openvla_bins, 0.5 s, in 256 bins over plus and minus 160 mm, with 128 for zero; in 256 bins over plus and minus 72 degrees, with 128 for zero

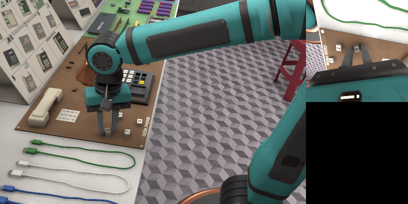R -122 68 964, -8 82 57, -96 10 -27, 26. Camera 635, 8 -82 -57

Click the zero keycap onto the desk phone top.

128 128 128 128 128 128 0
